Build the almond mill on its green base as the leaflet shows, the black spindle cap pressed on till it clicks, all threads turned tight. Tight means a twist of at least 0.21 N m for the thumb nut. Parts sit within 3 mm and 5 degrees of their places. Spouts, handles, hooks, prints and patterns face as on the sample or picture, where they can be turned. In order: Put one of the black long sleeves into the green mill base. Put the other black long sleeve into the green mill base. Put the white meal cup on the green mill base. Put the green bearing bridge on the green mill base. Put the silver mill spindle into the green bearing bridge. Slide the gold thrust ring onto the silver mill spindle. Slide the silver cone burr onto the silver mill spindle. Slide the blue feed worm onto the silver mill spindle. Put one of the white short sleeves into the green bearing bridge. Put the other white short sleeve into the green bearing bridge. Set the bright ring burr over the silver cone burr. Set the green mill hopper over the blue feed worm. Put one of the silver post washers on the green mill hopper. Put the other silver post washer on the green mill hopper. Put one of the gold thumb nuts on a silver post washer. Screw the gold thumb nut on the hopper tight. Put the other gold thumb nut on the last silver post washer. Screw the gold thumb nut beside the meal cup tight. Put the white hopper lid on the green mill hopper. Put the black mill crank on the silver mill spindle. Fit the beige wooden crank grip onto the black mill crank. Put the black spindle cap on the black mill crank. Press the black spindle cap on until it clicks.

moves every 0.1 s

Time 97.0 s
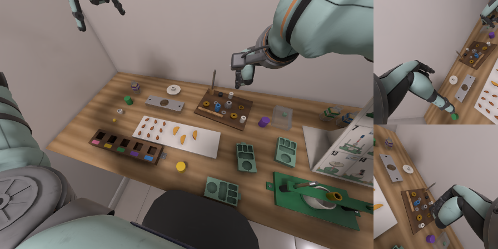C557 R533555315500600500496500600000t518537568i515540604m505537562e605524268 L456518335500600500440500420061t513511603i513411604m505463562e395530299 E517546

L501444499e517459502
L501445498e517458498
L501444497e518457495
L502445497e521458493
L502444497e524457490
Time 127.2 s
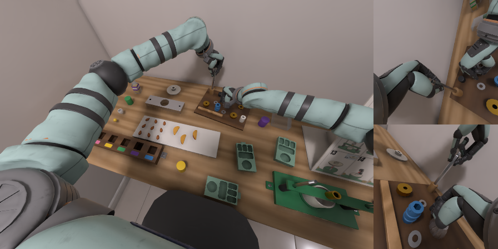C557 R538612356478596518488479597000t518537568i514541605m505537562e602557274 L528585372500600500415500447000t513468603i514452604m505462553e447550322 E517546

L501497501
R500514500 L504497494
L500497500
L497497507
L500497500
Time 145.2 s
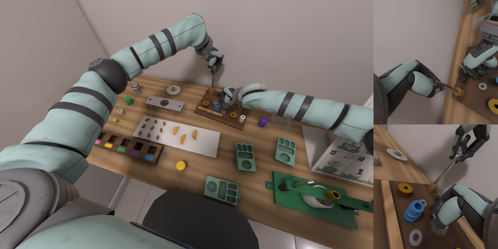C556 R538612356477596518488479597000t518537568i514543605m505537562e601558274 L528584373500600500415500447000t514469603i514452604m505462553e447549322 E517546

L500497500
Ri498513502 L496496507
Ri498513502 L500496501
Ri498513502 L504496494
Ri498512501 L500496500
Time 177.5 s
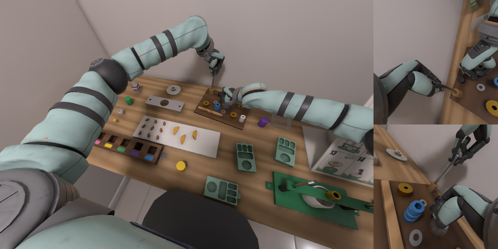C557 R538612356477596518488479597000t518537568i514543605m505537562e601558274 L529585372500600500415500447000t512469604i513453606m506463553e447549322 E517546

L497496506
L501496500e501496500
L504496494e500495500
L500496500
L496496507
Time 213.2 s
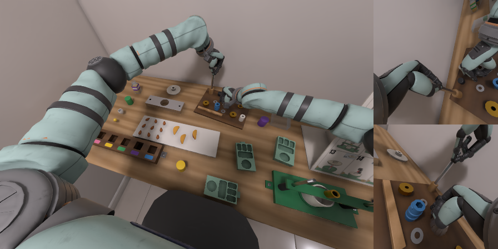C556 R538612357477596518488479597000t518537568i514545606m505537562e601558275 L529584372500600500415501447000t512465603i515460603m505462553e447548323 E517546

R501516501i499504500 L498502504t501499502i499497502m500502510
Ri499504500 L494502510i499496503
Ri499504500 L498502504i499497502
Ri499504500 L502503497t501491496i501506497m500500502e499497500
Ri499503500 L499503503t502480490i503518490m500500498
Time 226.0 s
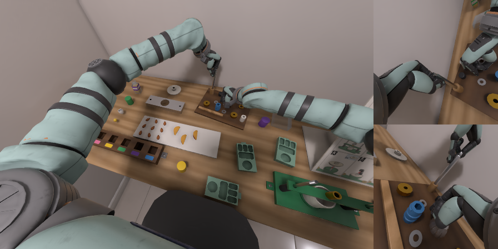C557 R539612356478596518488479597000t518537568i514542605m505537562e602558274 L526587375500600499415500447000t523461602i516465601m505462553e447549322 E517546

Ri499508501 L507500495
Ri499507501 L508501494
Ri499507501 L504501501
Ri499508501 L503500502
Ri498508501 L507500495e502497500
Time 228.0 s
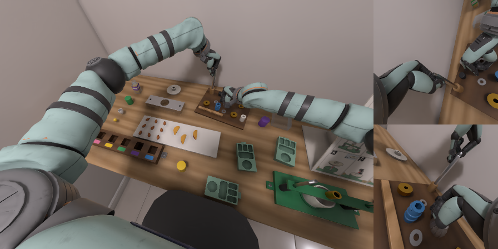C557 R539612356478596518488479597000t518537568i514543605m505537562e602558274 L526586374500600500415500447000t523461602i516465601m505462553e446548322 E517546

Ri499507501
Ri499507501
Ri499507501
Ri499507501
Ri499507501
Ri499507501
Ri499507501 L505501499
Ri499507501 L504501500
Ri499507501 L504501500t496480489i503513491
Ri499507501 L504501500t495494497i500500499m500501503
Ri499507501 Lt492513502i498482504m500501507
Ri499507501 Lt491521503i497474505m500501508
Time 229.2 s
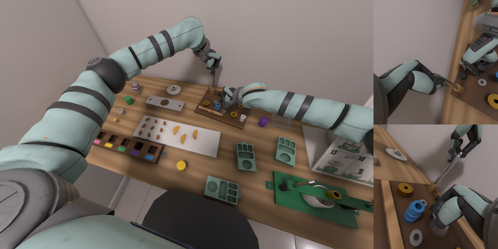C557 R539612356478596518488479597000t518537568i514543605m505537562e602558274 L526586375500600500415500447000t521466603i515457602m505463557e446548322 E517546

Ri499507501 Lt491520503i497473504
Ri499507501 Lt495513501i499481501m500501503
Ri499507501 Li500494500m500500502
Ri499506501 Li500501500
Ri499506501 Lt499501500
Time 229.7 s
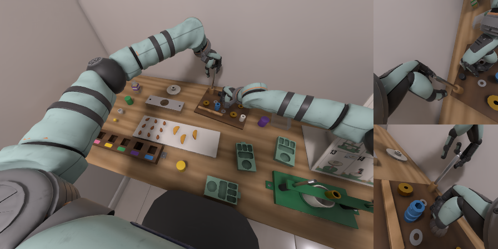C557 R538612356477596518488479597000t518537568i514543605m505537562e601558274 L526586375500600500415500447020t513482604i513437605m505464562e446548323 E517546

Ri499506501 Li500503500
Ri499506501
Ri499506500
Ri499506500
Ri499506500
Ri499506500
Ri499506500
Ri499505500
Ri499505500
Ri499505500
Ri499505500 L501500501t500499500
L503501500t500494499i500505499m500500499
L505501499t500498500i500501500m499500500
Ri499505500 L506501499t500497500i500502500m499500500
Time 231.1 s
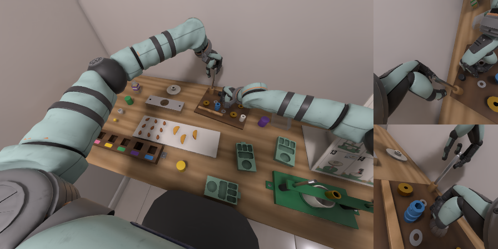C557 R538612356477596518488479597000t518537568i514543605m505537562e601558274 L527586374500600500415500447015t513480604i513441605m505464562e447548322 E517546

Ri499505500 L505501499t500495499i500505499m500500499
Ri499505500 Lt500499500i500501500m501500500
Ri499505500 Lt500501500
Ri499505500 Lt500500501i500499501m500500501
Ri499505500 Lt500497500i500503500
Ri499505500 Li500504500
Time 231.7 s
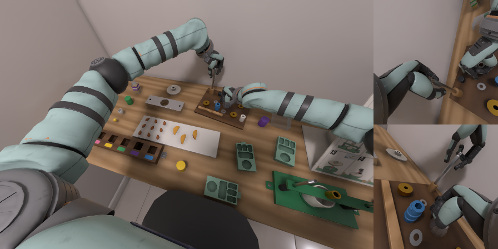C557 R538612356477596518488479597000t518537568i514543605m505537562e601558274 L529587374500600500415500447011t513477605i513443605m505464562e448548322 E517546

Ri499505500 Lt500499500i500501500
Ri499505500 Lt500495499i500504499m500500499
Ri499505500 Lt500499500i500501500m500499500
Ri499505500
Ri499505500 Lt500496499i500505499m500500499
Ri499505500 Lt500498500i500503500m500500501
Ri499505500 Lt500497500i500503500
Ri499505500 Lt499498501i500502501m500500501
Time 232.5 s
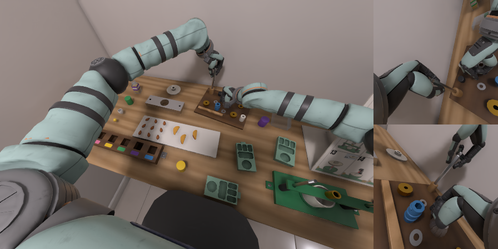C557 R538612356477596518488479597000t518537568i514543605m505537562e601558274 L529587374500600500415500447004t513472604i513448605m505463562e448548322 E517546

Ri499505500 Lt499497501i500503501
Ri499505500 Lt499496500i500504500
Ri499505500 Lt500501500i501506500
Ri499505500 Lt500497499i500504499
Ri499505500 Lt501493498i501506498m500500499
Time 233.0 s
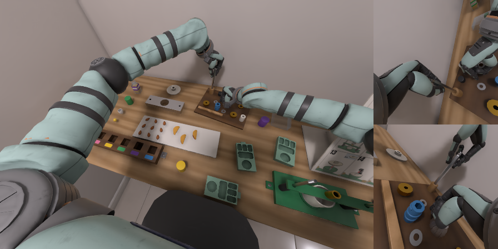C557 R538612356477596518488479597000t518537568i514543605m505537562e601558274 L529587374500600500415500447001t513471605i513452606m505463562e448548322 E517546

Ri499505500 Lt501487496i501508496m500500497
Ri499504500 Lt501486496i502510496
Ri499504500 Lm500500497
Li502511496m500500497
Lt501488496
Ri499505500 Lm500500497
Ri499505500
Ri499505500
Ri499505500 Lm500500498
Ri499505500
Ri499505500 L501499501
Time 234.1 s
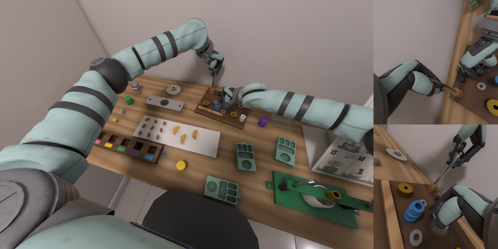C557 R538612356478596518488479597000t518537568i514543605m505537562e601558274 L529587373500600500415500447000t513470605i514452605m505463555e448548322 E517546

Ri499505500 L501497501m500500498
Ri499505500 L500496501
Ri499505500 L500495501
Ri499505500
Ri499505500
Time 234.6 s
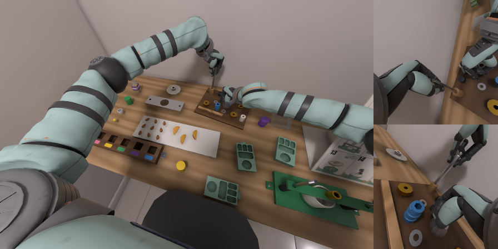C557 R538612356477596518488479597000t518537568i514542605m505537562e601558274 L529586373500600499415500447000t513470605i514452605m505463553e448548322 E517546

Ri499505500
Ri499505500
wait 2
Lt502485495i502514495m500499500
Lt503476489i504523489
L500497500t504469483i506529483
Ri499505501 L499496500t504469483
Lt504469483i506530482
Ri499506501
Ri499506501
Ri499506501
Ri499506501
Ri499506501
Ri499506501
Ri499506501
Ri499506501
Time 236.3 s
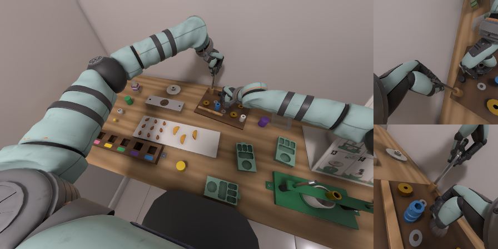C557 R538612356477596518488479597000t518537568i514542605m505537562e601558274 L528585373500600500415500447000t513468604i514452605m505462553e447548322 E517546

Ri499506501 L498496504
L497496505
Ri499506501 L501496498
Ri499506501 L504496493
Ri499506501 L500496500
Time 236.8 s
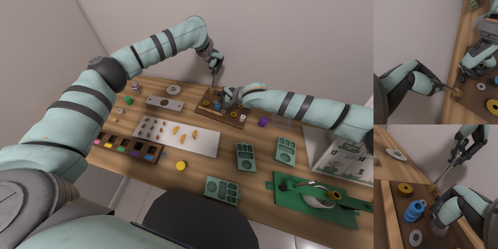C557 R538612356477596518488479597000t518537568i514542605m505537562e601558274 L528585373500600500415500447000t512468604i514452605m505462553e447547322 E517546

Ri499507501 L497496507
Ri499507501 L500496500
Ri499507501 L504496493
Ri499507501 L500497500
Ri499507501 L497496507
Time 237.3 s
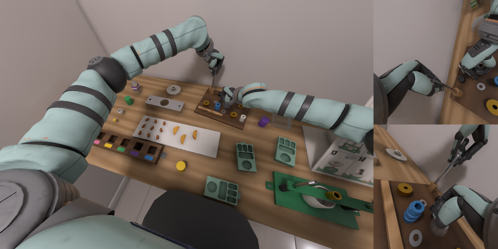C557 R538612356478596518488479597000t518537568i514542605m505537562e601558273 L528585373500600500415500447000t513468604i514452605m505462553e447548322 E517546

Ri499507501 L500496501
Ri499507501 L504496493
Ri499507501 L500496499
Ri499507501 L497496507
Ri499507501 L500496501
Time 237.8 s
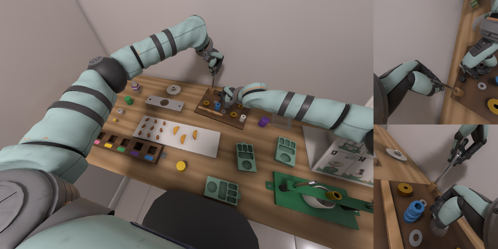C557 R538612356477596518488479597000t518537568i514543605m505537562e601558273 L528585374500600499415500447000t513468604i514452605m505462553e448548322 E517546

Ri499507501 L504496493
Ri499507501 L500496499
Ri499507501 L497496507
Ri499507501 L500496501
Ri499507501 L504496493
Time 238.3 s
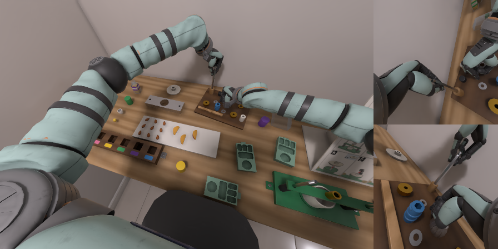C557 R538612356477596518488479597000t518537568i514543605m505537562e601558274 L528585373500600499415500447000t513468604i514452605m505462553e447548322 E517546

Ri499507501 L500496499
Ri499507501 L497496507
L500496501
Ri499507501 L504496493
Ri498507501 L500496500
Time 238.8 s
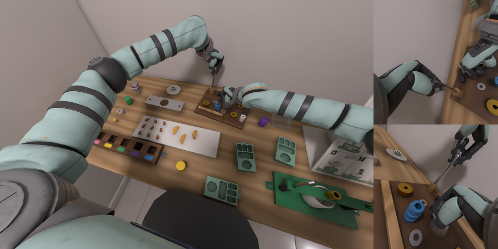C557 R538612356477596518488479597000t518537568i514543605m505537562e601558274 L528585372500600500415500447000t512468604i514452605m505462553e447548322 E517546

L497496507
L500496501
L504496493
L500496499
L497496507
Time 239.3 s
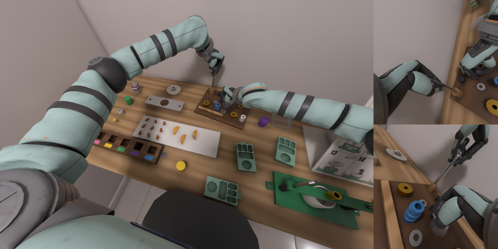C557 R538612356478596518488479597000t518537568i514542605m505537562e601558273 L528585373500600500415500447000t513468604i514452605m505462553e447548322 E517546

L500496501e501496500
L504496493e499495500
L500496500e501497500
L497496507
L500496501500500500500
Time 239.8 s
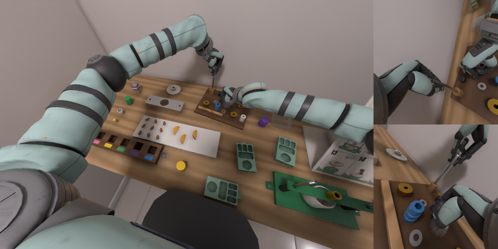C557 R538611356477596518488479597000t518537568i514543605m505537562e601558273 L528585374500600499415500447000t513468604i514452605m505462553e447547322 E517546

L504496493
L500496500
L497496507
L500496501
L504496493
